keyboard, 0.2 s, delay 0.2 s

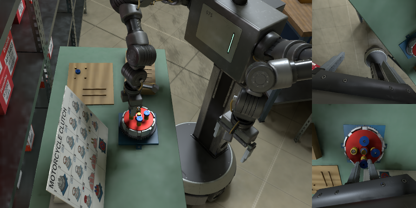R -2 1025 875, 0 100 0, 31 0 -95, 23. L 323 858 609, 0 100 0, -62 0 78, 110. Camera 1151, 7 74 67, 100 -9 0

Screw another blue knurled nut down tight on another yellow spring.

R> x12
